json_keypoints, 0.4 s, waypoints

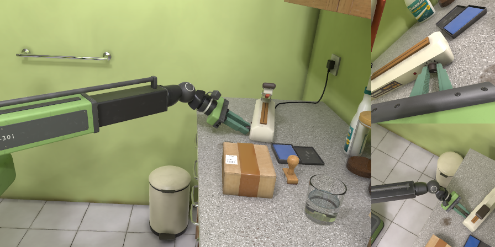R 852 458 465, 87 -2 -48, -23 -90 -37, 19. Camera 639 -584 940, -1 91 -41, 100 2 4
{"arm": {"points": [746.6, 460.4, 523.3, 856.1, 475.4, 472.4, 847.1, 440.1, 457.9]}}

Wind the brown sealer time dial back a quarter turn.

{"arm": {"points": [753.4, 491.7, 522.1, 855.1, 469.3, 461.6, 850.2, 449.6, 464.1]}}
